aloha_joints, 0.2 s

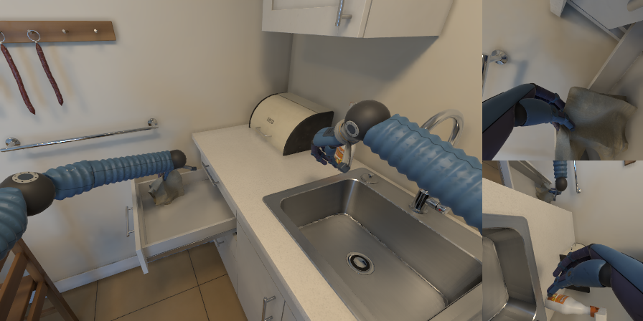R joints 110 43 -85 90 81 -59 -22, 909 -206 1087, 47 -24 -85, 45 89 0, 18, tips 15 25 144, 23 58 142, 6 58 142, -11 58 138. L joints 99 35 -109 57 43 -76 77, 1008 535 779, -4 40 -92, -69 -68 -26, 2, tips 15 -35 143, 23 -52 142, 7 -51 143, -11 -46 138. Torso joints 245. Camera 241 -167 1457, 80 31 -51, 36 -93 0
[1.724, 0.618, -1.895, 1.000, 0.758, -1.320, 1.340, 0.02, 0.015, -0.035, 0.143, 0.023, -0.052, 0.142, 0.007, -0.051, 0.143, -0.011, -0.046, 0.138, 1.924, 0.751, -1.490, 1.578, 1.418, -1.023, -0.389, 0.16, 0.015, 0.025, 0.144, 0.023, 0.058, 0.142, 0.006, 0.058, 0.142, -0.011, 0.058, 0.138, 0.245]

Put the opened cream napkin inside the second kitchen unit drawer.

[1.713, 0.631, -1.894, 1.053, 0.744, -1.345, 1.379, 0.00, 0.015, -0.041, 0.143, 0.022, -0.047, 0.141, 0.006, -0.048, 0.141, -0.011, -0.045, 0.138, 1.924, 0.751, -1.490, 1.578, 1.418, -1.023, -0.389, 0.15, 0.014, 0.025, 0.144, 0.023, 0.059, 0.142, 0.006, 0.058, 0.142, -0.011, 0.058, 0.137, 0.245]
